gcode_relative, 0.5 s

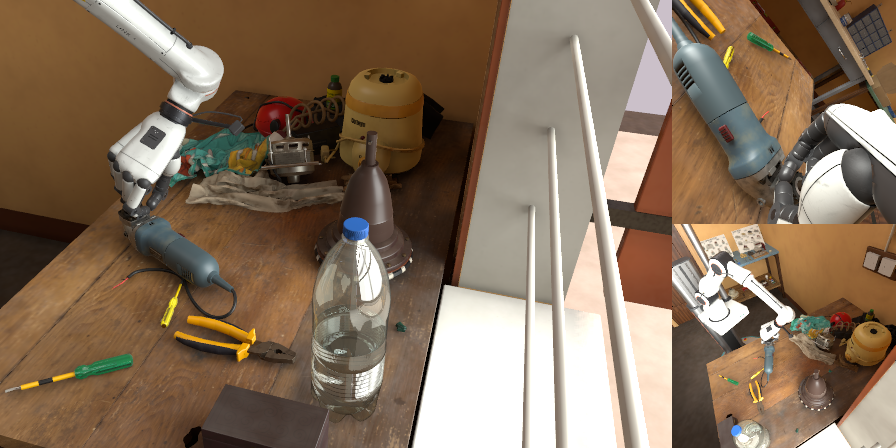R 510 75 825, -25 15 -96, -56 -83 1, 0, tips 24 56 154, 26 77 157, 9 62 93, -14 58 83, -31 58 75. Base. Camera 711 -999 1511, 14 81 -56, 99 -15 3

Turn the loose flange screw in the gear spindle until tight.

G91 G1 X-0.4 Y-1.6 Z-0.3 A0.1 B-0.2 C33.4 S0.0
M100 (thumb) -0.1 -2.8 0.9
M100 (index) -0.2 5.0 1.0
M100 (middle) 0.0 -1.1 4.9
M100 (ring) 0.1 -0.6 3.9
M100 (little) -0.3 -1.0 2.0
